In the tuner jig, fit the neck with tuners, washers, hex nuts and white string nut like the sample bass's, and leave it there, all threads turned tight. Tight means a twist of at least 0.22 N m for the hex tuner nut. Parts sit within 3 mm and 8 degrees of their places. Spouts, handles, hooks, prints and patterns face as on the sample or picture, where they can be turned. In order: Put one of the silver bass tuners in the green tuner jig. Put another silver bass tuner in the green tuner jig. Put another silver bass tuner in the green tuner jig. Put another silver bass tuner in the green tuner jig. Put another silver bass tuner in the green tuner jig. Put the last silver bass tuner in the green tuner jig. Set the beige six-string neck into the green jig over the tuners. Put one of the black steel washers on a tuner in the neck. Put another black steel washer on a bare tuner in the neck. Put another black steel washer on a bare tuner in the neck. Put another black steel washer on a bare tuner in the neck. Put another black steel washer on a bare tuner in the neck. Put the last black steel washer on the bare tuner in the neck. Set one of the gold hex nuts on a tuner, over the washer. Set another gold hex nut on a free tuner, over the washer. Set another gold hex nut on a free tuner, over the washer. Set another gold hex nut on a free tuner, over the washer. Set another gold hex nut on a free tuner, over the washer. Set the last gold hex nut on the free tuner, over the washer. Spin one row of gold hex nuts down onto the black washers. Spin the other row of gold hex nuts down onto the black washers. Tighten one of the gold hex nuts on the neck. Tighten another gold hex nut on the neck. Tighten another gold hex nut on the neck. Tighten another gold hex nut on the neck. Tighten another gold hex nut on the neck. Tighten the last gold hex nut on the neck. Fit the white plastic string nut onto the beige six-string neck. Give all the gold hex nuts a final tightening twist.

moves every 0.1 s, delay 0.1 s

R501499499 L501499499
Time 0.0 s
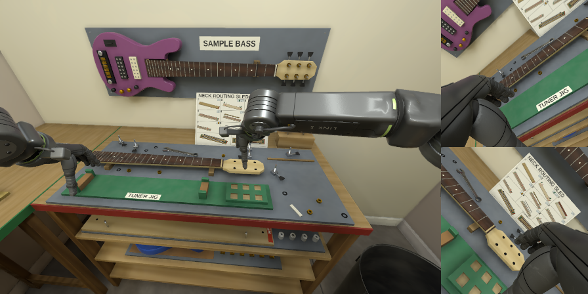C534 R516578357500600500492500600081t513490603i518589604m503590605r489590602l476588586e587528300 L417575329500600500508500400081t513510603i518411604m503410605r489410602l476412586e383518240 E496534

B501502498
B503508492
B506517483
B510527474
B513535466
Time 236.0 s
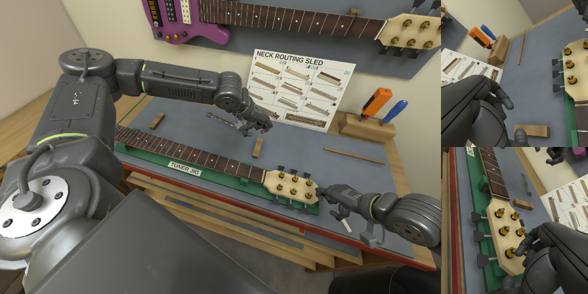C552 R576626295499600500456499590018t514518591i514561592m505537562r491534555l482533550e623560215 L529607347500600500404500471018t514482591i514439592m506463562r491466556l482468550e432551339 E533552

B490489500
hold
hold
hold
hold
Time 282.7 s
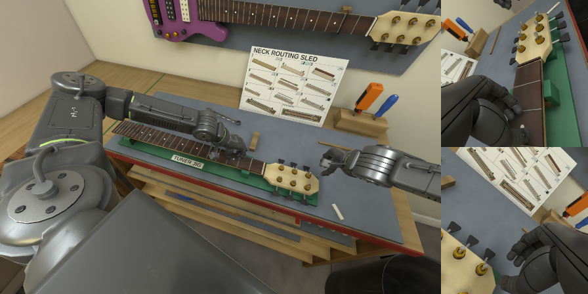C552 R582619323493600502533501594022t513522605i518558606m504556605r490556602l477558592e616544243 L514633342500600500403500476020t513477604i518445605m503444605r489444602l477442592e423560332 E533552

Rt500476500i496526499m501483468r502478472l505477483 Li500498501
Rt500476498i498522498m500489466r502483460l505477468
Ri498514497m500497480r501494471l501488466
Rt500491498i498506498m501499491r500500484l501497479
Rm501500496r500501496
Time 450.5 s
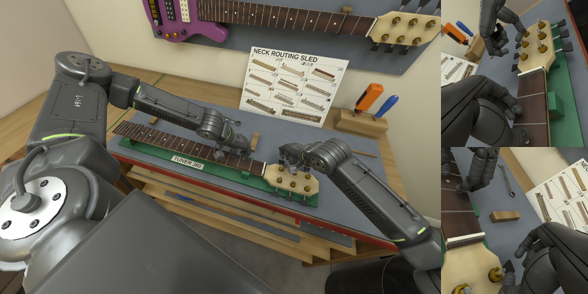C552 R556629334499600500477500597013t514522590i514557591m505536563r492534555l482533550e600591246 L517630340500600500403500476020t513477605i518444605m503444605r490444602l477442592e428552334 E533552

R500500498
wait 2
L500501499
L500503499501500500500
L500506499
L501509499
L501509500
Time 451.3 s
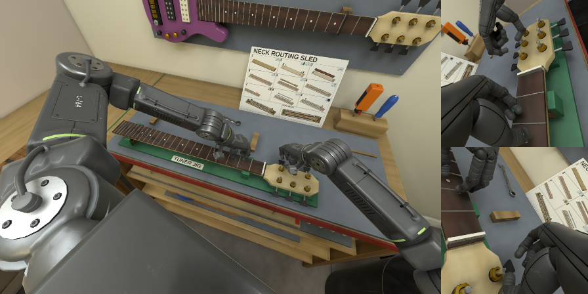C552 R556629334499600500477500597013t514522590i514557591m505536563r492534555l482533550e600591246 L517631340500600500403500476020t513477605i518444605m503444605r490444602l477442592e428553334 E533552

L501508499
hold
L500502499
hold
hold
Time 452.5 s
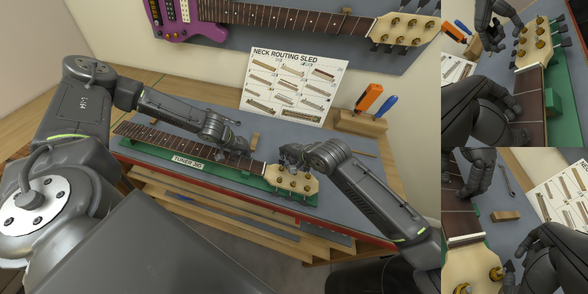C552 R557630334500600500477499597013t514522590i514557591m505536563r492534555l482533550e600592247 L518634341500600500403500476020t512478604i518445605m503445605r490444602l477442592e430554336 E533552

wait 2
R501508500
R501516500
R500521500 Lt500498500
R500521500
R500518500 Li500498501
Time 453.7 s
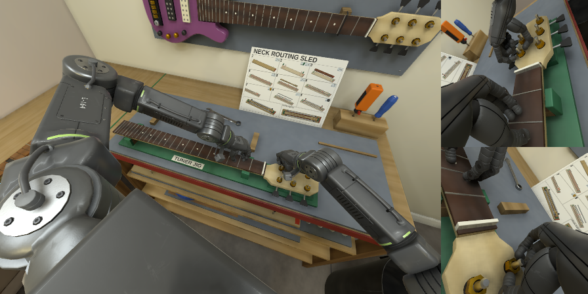C552 R557639334500600500477500597013t514522590i514557591m505536563r492534555l482533550e598595246 L518634341500600500403500476020t512478604i517445605m503445605r490444602l477442592e430554336 E533552

Li501498501
Lt501497501
hold
Lt501497500
R501500501 Li500498500
hold
L500507499
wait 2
Rt500503500i500498500 L499507500
Rt500505500i500496500
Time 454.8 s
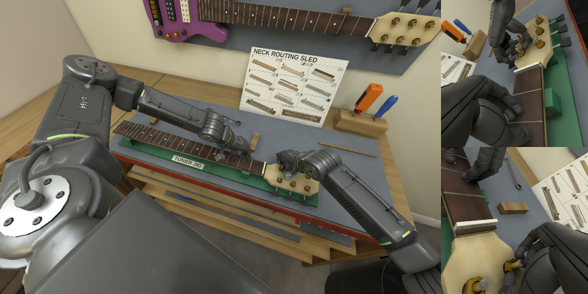C552 R557639335500600500477499597013t514522590i514557591m505536563r492534555l482533550e598595246 L518634341500600500403500476020t512477605i518444605m503444605r490444602l477442592e430554336 E533552

Ri500496500
Rt500498500i501495500
R500499500i501495501
Ri501495501
Ri500495500
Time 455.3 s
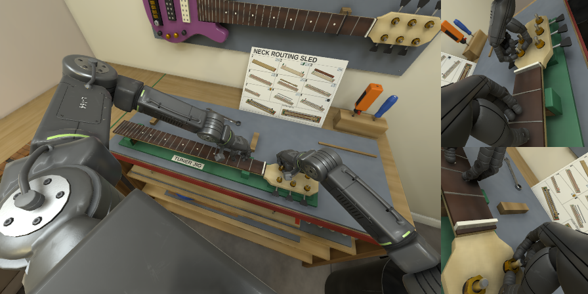C552 R557639335500600501477499597009t514523591i515551592m505536563r492534555l482533550e598595246 L518634341500600500403500476020t512477605i518444605m503444605r490444602l477442592e430554336 E533552

Rt500505498i500495497m500500499
Rt502516493i503487490m500500498r500500498l501500498
Rt503524487i505480483m500500497
Rt503525486i506478481m500500497r500500497
Rt503526485i506476480m500500497l500500498
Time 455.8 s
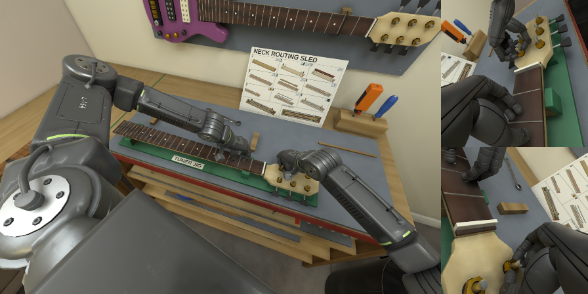C552 R557639335500600500477499597006t514525590i515549592m505536561r492534554l482533548e598595246 L518634341500600500403500476020t512477605i518444605m503444605r490444602l477442592e430554336 E533552

Rm500500497r500500498
Rt503525484i506475479r500500498l500500498 Lt502498499
R501501500500501500500m500500497r500500498l501501498 L500508499
R501501500500505500500
R501501500500510500500i506475478m500500498r500500498l500501498 Li500498501
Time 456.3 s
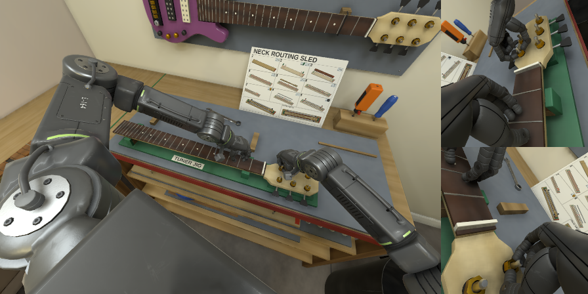C552 R557639335500600500477500597005t514526591i515550593m505536556r492534551l482533546e598595246 L518634341500600500403500476020t512477604i518445605m503445605r490444602l477442592e430554336 E533552

R501501500500516500500
R501501500500521500500t504525483m500501498r500501498 Lt501495499i500501500m500501500
R501501500500524500500e490508503 Lt501490498i500504499m500502499
R501501500500526500500 Lt502485496i500507498m500504499
R502501500500527500500 Lm500503499
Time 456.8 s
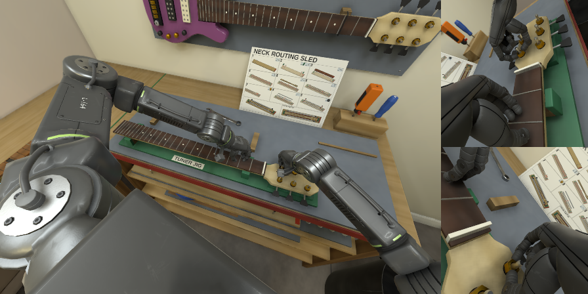C552 R557639335500600500498500600005t512526591i516550593m505537553r492534548l482534544e595598246 L518634341501600501403501476017t513475603i518445605m503446605r490444602l477442592e430554336 E533552

R502501500500526500500 L498507499t499508502i500498501m500497501
R502501500500521500500r499501499l500501499 L497508499i500497502
R502501500500516500500 Li500496502m500495502
R502502500500512500500
R503502500499511500500 Lt500507502m500496501
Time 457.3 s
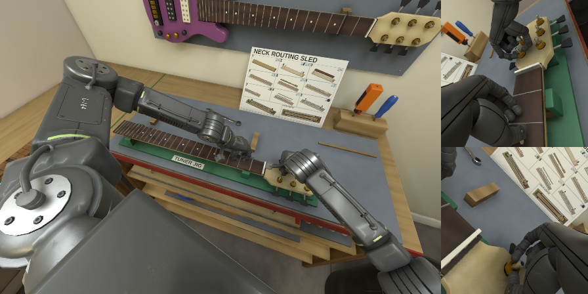C552 R557639335499600501529500596005t509526591i516550593m505537553r491535547l482535543e591601247 L519634341501600501403502476014t513472603i517446605m503446605r490444602l477442592e430555336 E533552

R503502500499510500500t510525482r500501500 Lt500507502
R503502500499510500500e496500504 Lt500508502i500496501
R502501500500509500500e503492507 Lt500509502i500496501
R502502499500509500500e509483511 Lt500510503i501495502
R502502499500509500500t513525481e514475514 Lt500511503m500497502
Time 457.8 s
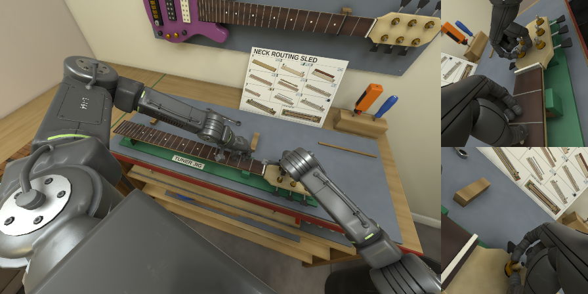C552 R557639335499600500541500591005t507526591i516550593m505537553r491536547l482535543e589601249 L519634341501600501403501476015t513472603i517446605m504444605r490444602l477442592e430555336 E533552

R503502499500510500500e514471516 Lt500512503
R503502499499510500500e512470517 Lt499513502m499498501
R503502499499510500500e509471517 L498509499t499514501i500493501m499499501
R503502499499509500500e506474516 Lt499515501
R503502499500509500500e504477514 Lt499515501
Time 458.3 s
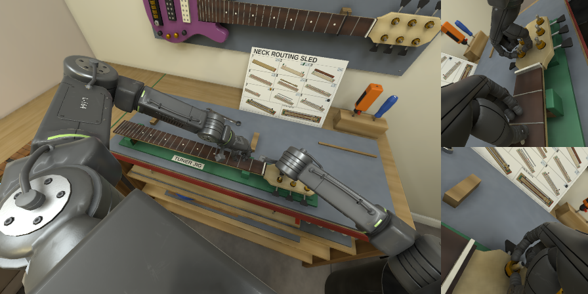C552 R556639335499600500551500586005t507526591i516550593m505537553r491536547l482535543e594590255 L519634341501600501403501476016t513474604i518446605m503443605r490444602l477442592e430554336 E533552

R503502499500508499500e502479513 L497508499500500501500m500499501
R503502499500508500500t515525480i506475478e500481512 Li500493502
R503502499499508500500e499482511
R503502499499508500500e498483511 Lt499508502i500493501
R501500500500499500500e500502499 Lt500505501m500501500
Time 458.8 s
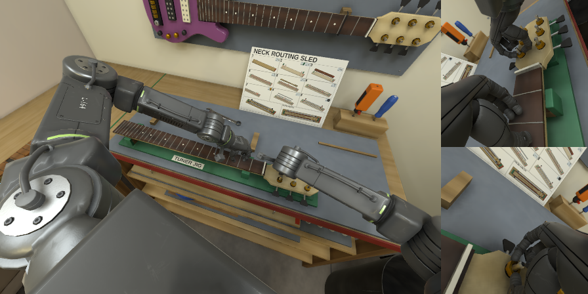C552 R556639335499600501559500581005t507526591i516550593m505537553r491536547l482535543e595582260 L518634341501600501403501477026t512482605i518445606m503443606r490444602l477442592e430554336 E533552

L499509500t500504501
Lt500503501
Lt500502501m501502500
Lt500500501i501497501
Rt512523485i504478483 Lt500499500i501497500
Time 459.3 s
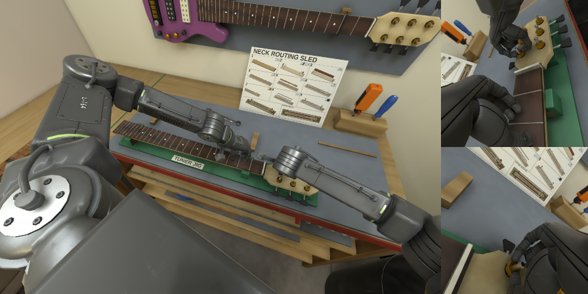C552 R556638335499600501558500582005t507526591i516550593m505537553r491536547l482535543e595582260 L518634341500600501403500477027t512483605i517442606m503444606r490444602l477442592e430554336 E533552

Rt506509496i501491495 Lt500499500i501498500
R501499500t500499500i500501500e500494503 L499508499t500498500i500499500
Re500494503 Lt500497500m499500499
Rt500498500i500503500 Lt500496499i500501500
R500493500t500497500e502490504 Lt500495500
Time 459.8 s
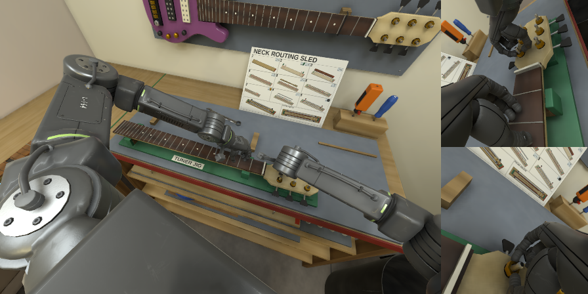C552 R556638335499600501558500581007t507525591i516551593m505537553r491536547l482535543e595581260 L518634341499600500403499477026t512482605i518441606m504445605r490444602l477442592e430554336 E533552

R500484500t501495499i499506499m500500501r500500501l500500501e505480506 Lt500494499
R500477499t504495499i499506499m500499505r500498503l500498502e506473508 Lt500493499i500502500
R500476498500499500500t505498500i499504499m500500505r500499502l501497503e506470508 Lt501492499
R499482494499491500500t505501500i499501499m500500505r500499505l500499503e510475501 Lt501491499i500503500
R497490490499481499500m500500505l500500502e515481493 L499508500t501490499
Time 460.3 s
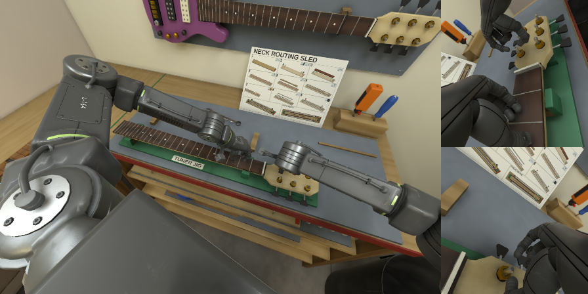C552 R556632334499600501558500581015t510519591i515558592m505537557r491535549l482533545e597573263 L518634341500600500403500477026t512482605i518442606m503445605r490444602l477442592e430554336 E533552

R496497485499472499500l500500502e519487486 Lt501489498i500504499
R495500483500468500500t501501500r500500502e521490482 L499508500t501489498i500505499
R495502483500467500500l501500501 Lt501488497i500505499
R495502483500467500500l501500501 Lt501489498i500501500
R495502483500466500500r500500501l500500501 Lt501489498
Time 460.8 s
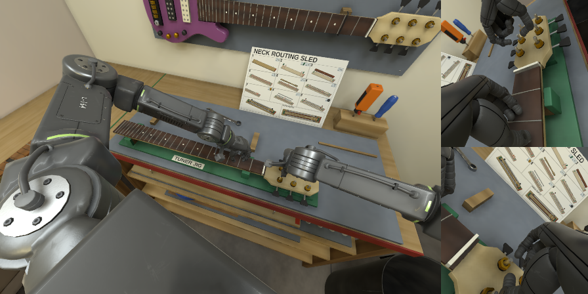C552 R555630329500600500527500596013t514521591i514558592m505537562r491534554l482533548e604567258 L518634341499600500403499477022t512479605i518446605m503445605r490444602l477442592e430554336 E533552

R496502483500468501500l500500501 Lt501488498i500499500
R497509487499476501500l500500502
R499517493e503503495 Lt501487498
R500523498e498508500 Li500499501
R501523500 Li500498501
